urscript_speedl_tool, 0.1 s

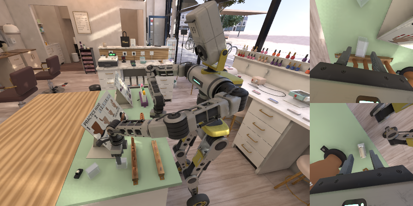R 34 632 754, 0 100 1, 97 0 -24, 48. L -177 613 457, 0 100 0, -6 0 100, 58. Base. Camera 696, 1 51 86, 100 -2 0

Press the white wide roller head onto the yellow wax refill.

speedl(in_tool([-0.005, 0.004, 0.022, 0.00, 0.00, 0.00]), a=5) # right
rq_move(143) # right
speedl(in_tool([0.000, 0.000, 0.000, 0.00, 0.00, 0.00]), a=5) # left
rq_move(120) # left
set_base([0.000, 0.000, 0.00])
